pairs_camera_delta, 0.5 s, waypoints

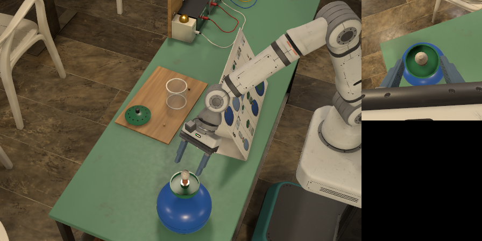R 23 132 1383, -35 87 34, -80 -47 37, 65. Base. Camera 1414, 1 -64 -76

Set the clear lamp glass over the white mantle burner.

position x=-1 y=-101 z=+32 rotation rx=-0.1 ry=+2.4 rz=+2.9 grip=+45
